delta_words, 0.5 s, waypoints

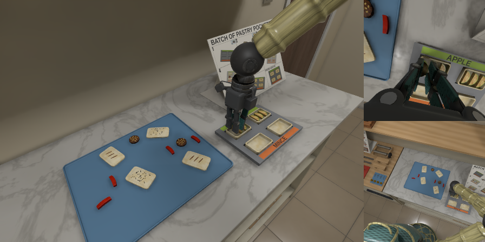R 160 440 486, -1 100 0, 80 1 60, 15. Base. Camera 499, -4 65 76, 100 6 0

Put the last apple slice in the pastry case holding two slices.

R down 16 close 1 B500500500
